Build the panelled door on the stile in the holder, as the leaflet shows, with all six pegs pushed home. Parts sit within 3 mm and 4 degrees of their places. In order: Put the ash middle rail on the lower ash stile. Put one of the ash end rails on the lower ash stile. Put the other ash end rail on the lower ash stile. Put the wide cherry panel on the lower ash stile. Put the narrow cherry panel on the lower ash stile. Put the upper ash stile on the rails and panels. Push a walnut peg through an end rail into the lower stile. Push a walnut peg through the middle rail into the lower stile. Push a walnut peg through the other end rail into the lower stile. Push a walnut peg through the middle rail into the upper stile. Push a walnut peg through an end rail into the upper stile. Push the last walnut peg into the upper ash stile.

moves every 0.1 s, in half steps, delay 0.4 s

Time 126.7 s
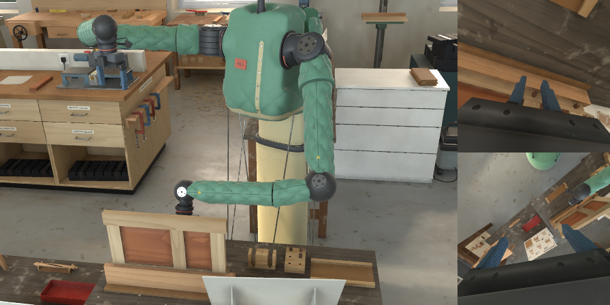C526 R388638687500600500583500445110e344612800 L454779625493592461600505494031e585714630

L616484499535496499500e602464497
L613482496534496500500e598460499
L613484496533496499500e594458501
L615486498534496497500e590454505
L613494499534496497500e586456510
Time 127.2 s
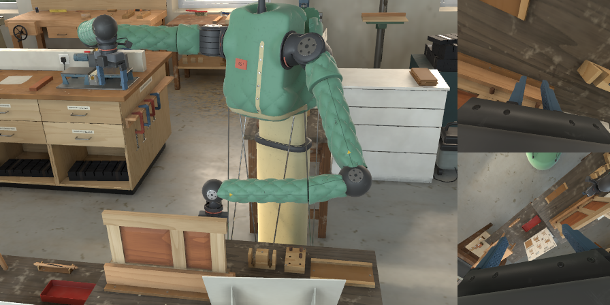C526 R388638686500600500583500445110e344612801 L483776626495599489600505499031e615706629

L614502502533496499500e583456513
L615510506533496499500
L614514508530496499500
L613520509530496499500
L612526514530496499500
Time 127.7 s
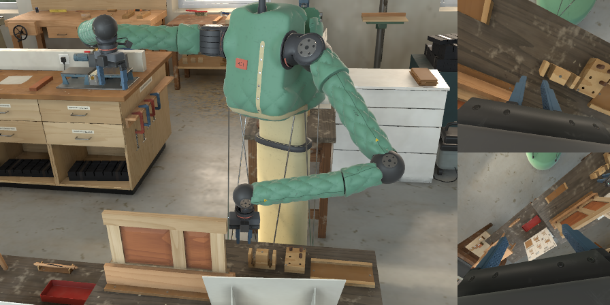C526 R388638686500600500583500445110e344612801 L512773626495598518600504504031e640694632

L606528514527496499500
L601532515524496499500
L593532514523498498500
L575526514518498497500
L556520511514498499500
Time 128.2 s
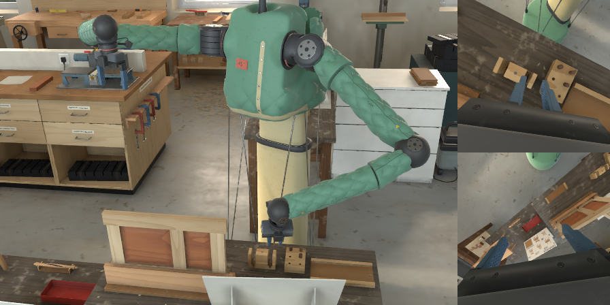C526 R388638686500600500583500445110e344612801 L541779629494590543600502509031e659683638

L530510507
hold
hold
L499500502500500500495
L499514502
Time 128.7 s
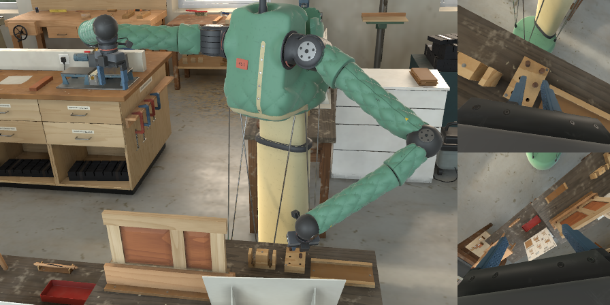C526 R389638686500600500583500445110e344612801 L560786632493582557599500511031e666679642

L499528502
L499534502
L499530502498502499500
L497518503
hold
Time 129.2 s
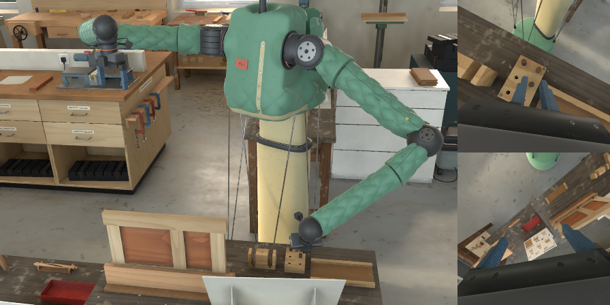C526 R388638686500600500583500445110e344612801 L561789632493582557599500511026e665681643

hold
hold
L502498501
hold
L502498501
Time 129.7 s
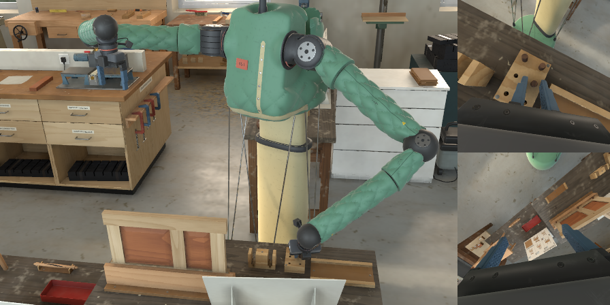C526 R389638686500600500583500445110e344612801 L560794632494582557599500510026e663684643

hold
hold
L502498501500500500475
hold
hold
L500496503
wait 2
L500486503
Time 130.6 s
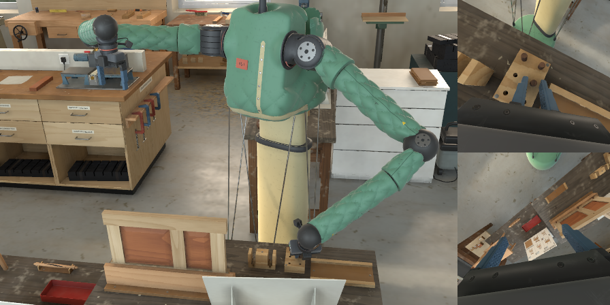C526 R389638686500600500583500445110e344612801 L560794632494582557599500510012e663684643

L500464503
L494444500497500500500
L484434500493500499500
L460438498484502500500e491484482
L434450494475504502500
L416458491466504503500
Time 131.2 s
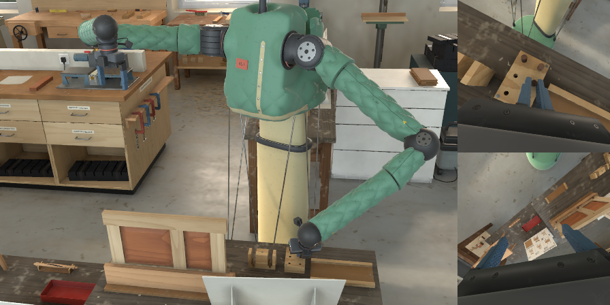C526 R389638686500600500583500445110e344612801 L560790632494582557599500510012e665680642

L408458490462504502500
L410456489462504502500
L411458490463504503500
L413458489462504502500
L411458490462506502500
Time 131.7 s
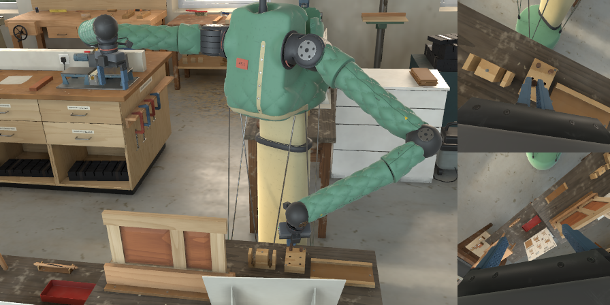C526 R388638686500600500583500445110e344612801 L546777630495592539600502508012e661680638

L411458490463506500500
L410456489462504502500
L408454488462504502500
L413456489462506502500e411534475
L411454487462506502500
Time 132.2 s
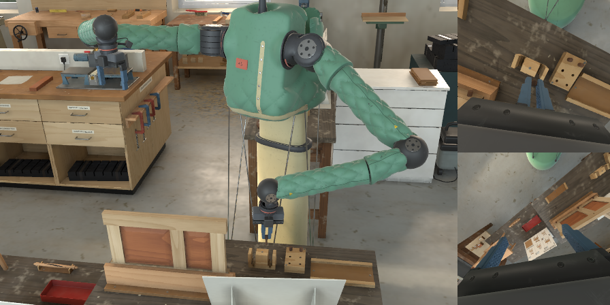C526 R388638686500600500583500445110e344612801 L523766626495600507600505502012e647689633

L411452487462504502500
L410452489462504502500
L413452489462506502500
L414454490462506502500e399516480
L411450490462504502500e393512480
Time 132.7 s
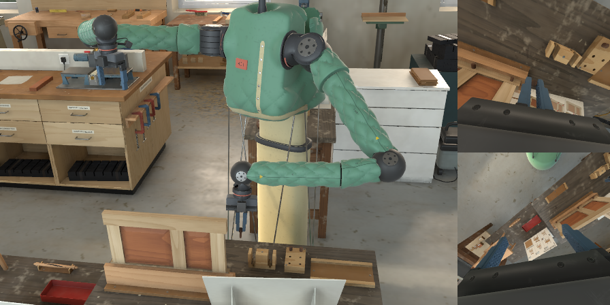C526 R388638686500600500583500445110e344612801 L499755622494596474600505496012e626697627

L411450490463504503500e396508483
L411450490463506503500e397504486
L414450490462506502500e397498486
L417450490463504500500e400494488
L428456492469504503500e413490491
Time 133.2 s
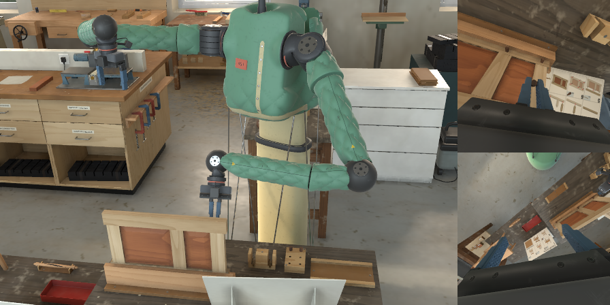C526 R388638686500600500583500445110e344612801 L475743619492582444599503491012e601702622

L444464495475504502500
L467478498484502500500
L487488500
L500494500499502502500
hold
